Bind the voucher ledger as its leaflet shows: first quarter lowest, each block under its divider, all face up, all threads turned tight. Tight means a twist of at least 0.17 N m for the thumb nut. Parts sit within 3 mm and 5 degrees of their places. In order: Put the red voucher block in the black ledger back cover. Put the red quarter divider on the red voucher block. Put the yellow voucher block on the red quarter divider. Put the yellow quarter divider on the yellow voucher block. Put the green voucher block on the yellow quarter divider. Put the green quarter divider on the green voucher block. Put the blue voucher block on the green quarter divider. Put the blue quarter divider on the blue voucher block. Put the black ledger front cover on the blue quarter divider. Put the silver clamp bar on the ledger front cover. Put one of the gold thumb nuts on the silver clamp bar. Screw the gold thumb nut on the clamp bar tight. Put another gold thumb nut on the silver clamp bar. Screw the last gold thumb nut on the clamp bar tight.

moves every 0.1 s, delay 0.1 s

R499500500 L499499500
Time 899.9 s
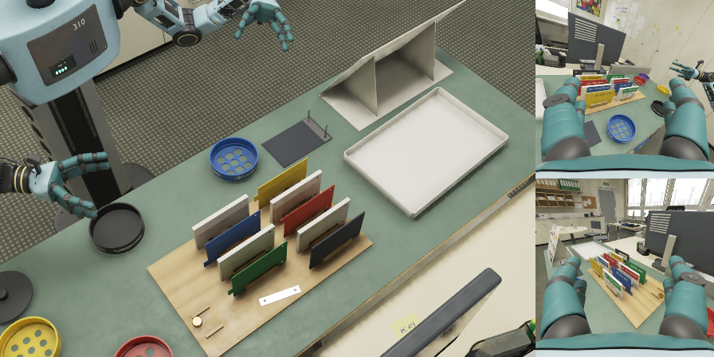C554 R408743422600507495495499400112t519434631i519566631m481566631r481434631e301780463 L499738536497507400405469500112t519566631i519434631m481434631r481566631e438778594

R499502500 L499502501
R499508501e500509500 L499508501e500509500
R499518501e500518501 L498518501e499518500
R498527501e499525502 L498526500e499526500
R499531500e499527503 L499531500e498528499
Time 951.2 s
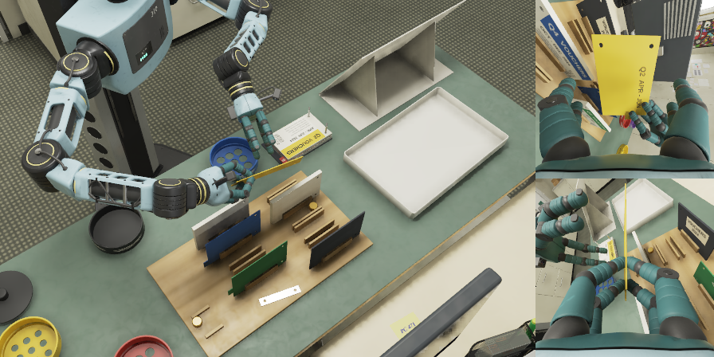C554 R487760438565551556536545418000t519496630i519507630m481507631r481495630e380742436 L498759459535546418502412452112t519571629i519429629m481430629r481571629e491754577

hold
L503503494501500499500
L507507486
L510512477
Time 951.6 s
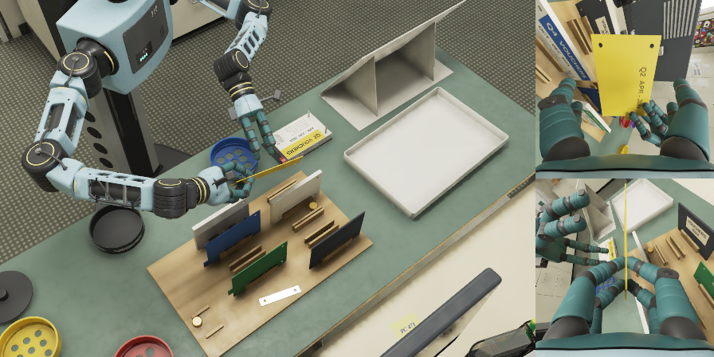C554 R487760438565551556536545418000t519496630i519507630m481507631r481495630e380742436 L499760457536546419501413451112t519571629i519429629m481430629r481571629e490753576

L512514473501500500500
L511513475
L508510481
L504506490
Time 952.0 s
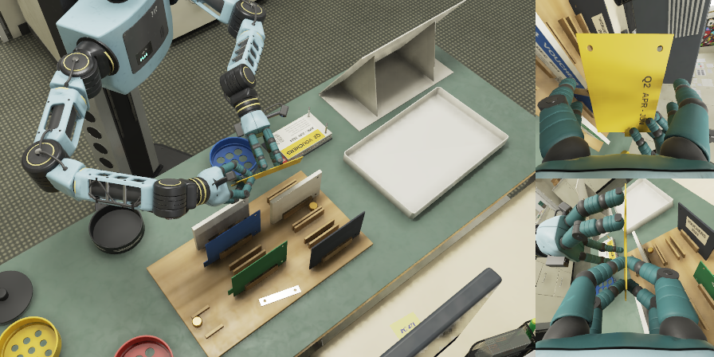C554 R487760437565551556536545418000t519496630i519507630m481507631r481495630e380742436 L503765447535547419501413450112t519571629i519429629m481430629r481571629e485752568

Lt500492502i500507502m500506502r500493502
L500500501500500499500t500487502i500513502m500512502r500487502
Li500512502m500511502r500489502
Rt500525484 Lr500493501
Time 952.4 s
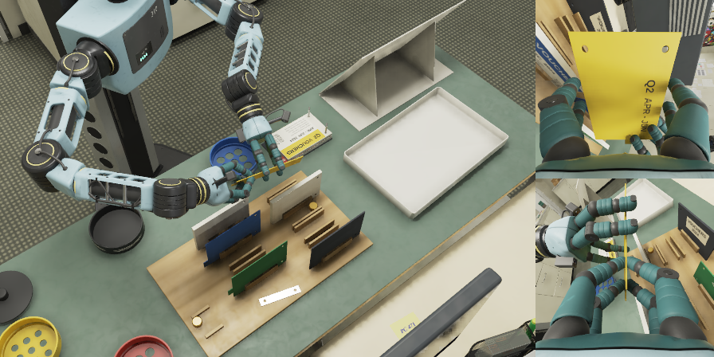C554 R487760438565551556536545418000t519496630i519507630m481507631r481495630e380742436 L504765447536547419501413450105t519560631i519439631m481439631r481561631e484752567

Lt500496501i500507502m500507502r500493502
Lt500488503i500519504m500518504r500481504
Lt500483503i500526504m500525504r500474504
Lt500486502i500522503m500521503r500478503
R498499501t500519489i500469478m500468477r500530477 Lt500487502i500521503m500520503r500479503
R493495496t500507497i500488494m500488494r500511494 Lr500480503
R487489490t500499500i500501500m500501500r500499500 Lt500488502i500520503m500519503
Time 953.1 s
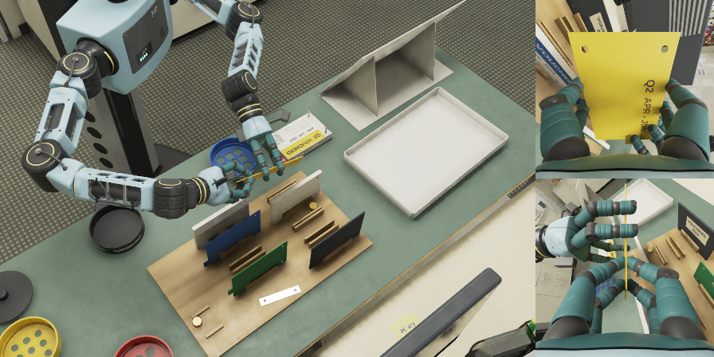C554 R486760437565551556536545418000t519496630i519507630m481507631r481495630e380742436 L504765447536547419500413450100t519558631i519441631m481442632r481558632e484752567

R477481481t500497500i500503500m500503500r500497500 Lm500518503r500481503
R468477474499499500500t500500499i500500499m500500499r500500499 L503501505501499501500i500519503m500517503
R462489474494496499500t500498500i500501500m500501500r500498500 L503504514504498504500
R460508479487492498500t500487500i500512500m500512500r500487500 L506509527509496507500
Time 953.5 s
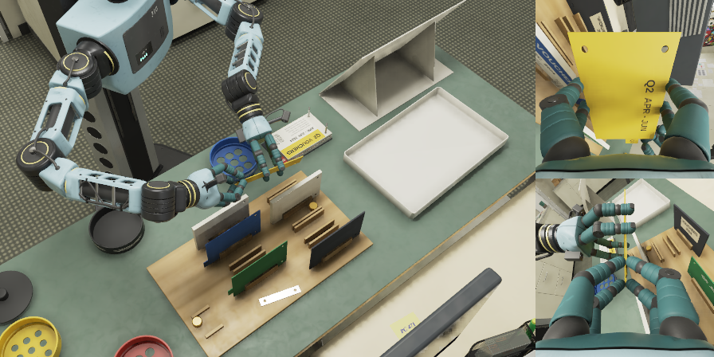C554 R477755430565551556537543418000t519494630i519509630m481509631r481493630e376740436 L504765448536548420502414449100t519558631i519441631m481441632r481558632e485752568

R460533487478488496500t500486501i500511501 L510516544516493512500
R461551494472484495500r500489500 L514522557522491516500i500520503m500519503r500480503
R463562498469483495500 L516525565525490519500
R467564499471484495500t500498500i500502500 L517526568526489519500
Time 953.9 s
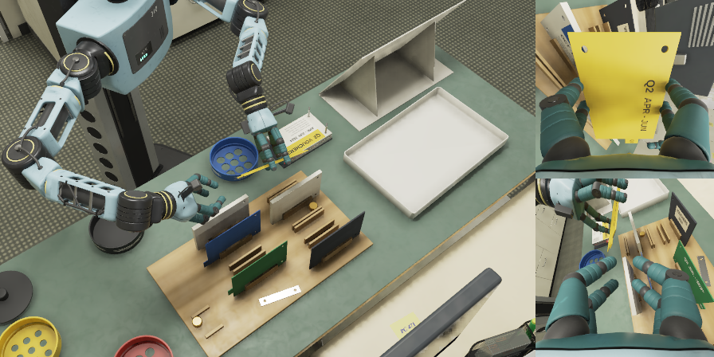C554 R466766426560562551549521416023t519480631i519519631m481520631r481481631e365741438 L508771462534566433517425436100t519558631i519441631m481441632r481558632e490752575

R476555500479489497500 L517526569527489520500
R487541501 L517527569527489520500
R495524501496497500500 L517527568527489520500
L517528568528489520500
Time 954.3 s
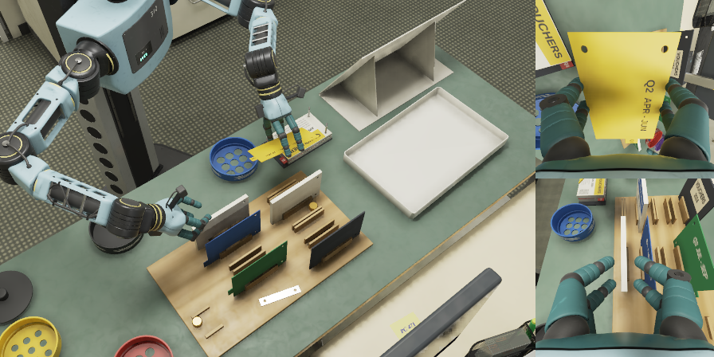C554 R458784426557570543560500420025t519479631i519521631m481521631r481479631e360741440 L514781485524588460540453421100t519558631i519441631m481441632r481558632e494751582

L518528568528489520500
R499499502 L517528566526490519500
L512529551520492515500
L508529534514495510500
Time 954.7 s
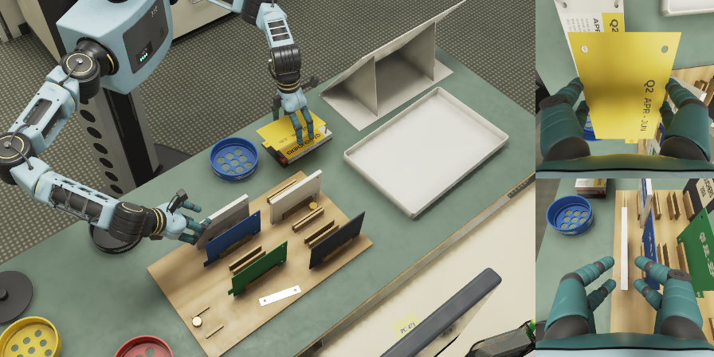C554 R458786426556570543561500420026t519479631i519521631m481521631r481479631e360741440 L520791507506599491556489418100t519558631i519441631m481441632r481558632e496752585

L503525517
L500519508
L499512503
L499506502
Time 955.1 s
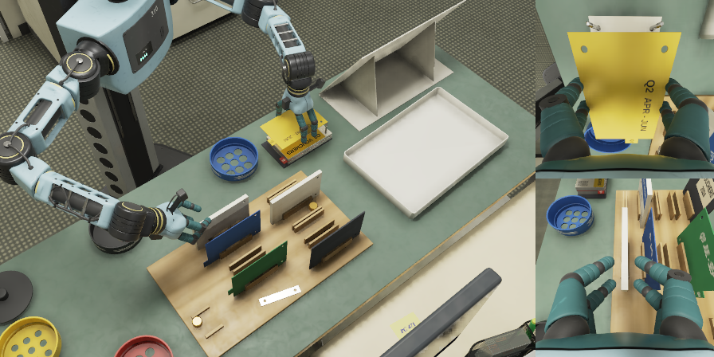C554 R458786426556570543561500420026t519479631i519521631m481521631r481479631e360741440 L521800513500600500559500419100t519558631i519441631m481441632r481558632e495754585

hold
hold
hold
R499505501 L504501504
R499511502 L509502508
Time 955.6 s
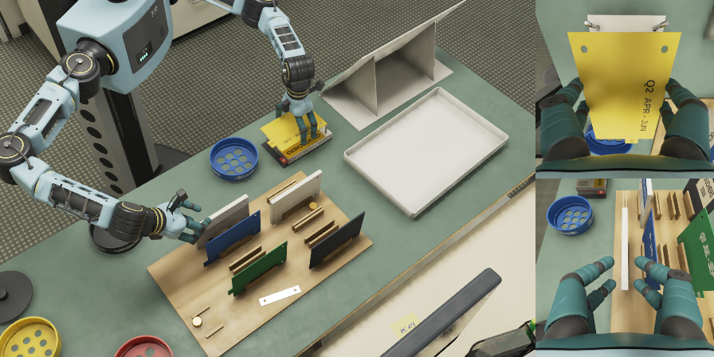C554 R458787426556570543561500420026t519479631i519521631m481521631r481479631e360741440 L521801514500600500559500419100t519558631i519441631m481441632r481558632e495754585

R499518502 L513503510
R500522502t500505500i500495500m500495500r500504500 L513504510499500501500
R500521501 L509506508
R499518501t500505500r500504500 L504508505
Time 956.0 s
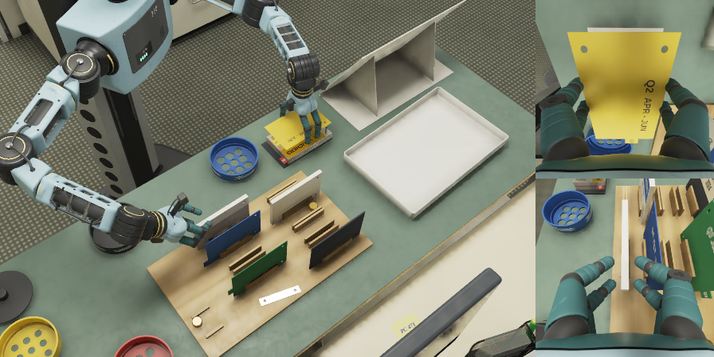C554 R458793426556570543561500420021t519481631i519519631m481519631r481481631e361742439 L525802516499600500559500419100t519558631i519441631m481441632r481558632e496754587

R499510501t500505500i500495500m500495500r500504500 L500510502
Rt500505500i500495500m500496500r500504500 L498511501
R499500502499501500500t500505500i500495500m500495500r500504500 L498516501
Rt500505500i500495500m500495500r500504500 L499520501
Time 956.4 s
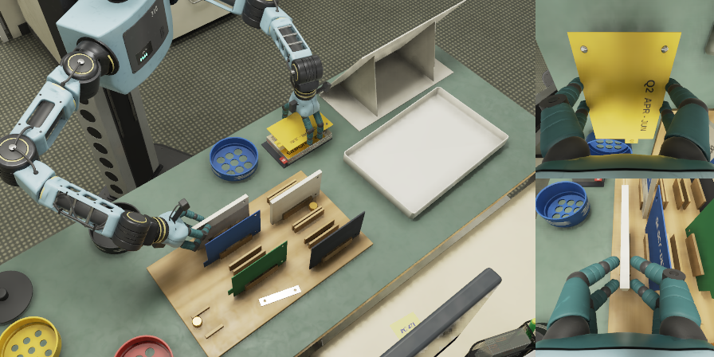C554 R458796426556570543561500420010t519487631i519513631m481514631r481485631e361742439 L526806516499600499559500419100t519558631i519441631m481441632r481558632e495756587

Rt500499500i500501500m500498500r500504500 L500522502
R500499501t500499500i500501500m500501500r500504501 L500520501t500490502i500515503m500514502r500486502
Rt500507497i500490496m500490496r500508497 L500513502t500497501i500505501m500505501r500495501
Rt500519491i500473486m500474486r500524487 Lt500501500i500499500m500499500r500501500
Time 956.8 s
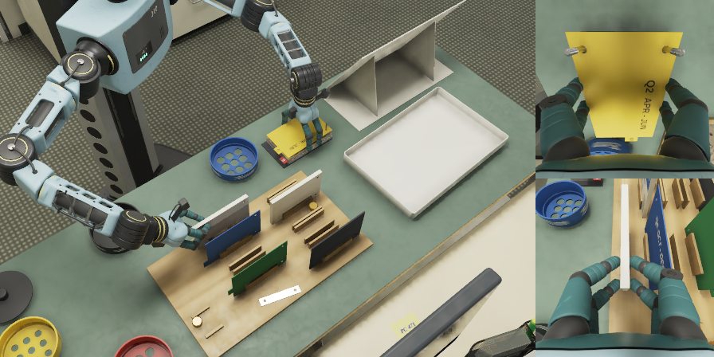C554 R458796426557571542560500420010t519488631i519514631m481513631r481488632e361742439 L526813516499600500559500419101t519558631i519441631m481441632r481558632e494759587

Rt500527484i500461473m500462473r500536473 Lt500503500i500497500m500497500r500503500
Rt500528482i500459469m500460469r500538470 Lt500505500i500495500m500495500r500505500
R499492502 L499495501t500511498i500490498m500490497r500511497
R499484502t500527483 L499489501t500509498i500493498m500493498r500508498
